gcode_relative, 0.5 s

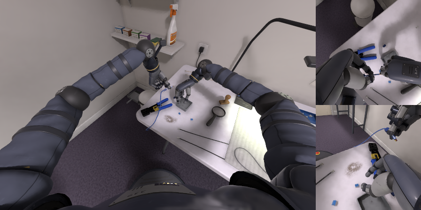R 516 -190 837, -39 2 -92, 12 99 -3, 8, tips 15 30 125, 15 63 126, 6 43 74, -10 40 66, -21 39 60. L 542 -103 936, -37 -67 -64, -58 -37 72, 0, tips 16 -39 124, 17 -51 125, 7 -45 63, -10 -43 56, -22 -42 50. Base. Head -6 52. Camera 126 -8 1319, 62 -6 -78, -10 -100 0

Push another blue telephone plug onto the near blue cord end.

T1 G91 G1 X-11.1 Y3.1 Z-27.3 A1.2 B-11.6 C16.5 S8.3
T2 G91 G1 X0.1 Y0.6 Z0.2 A0.6 B0.5 C-0.2 S0.0
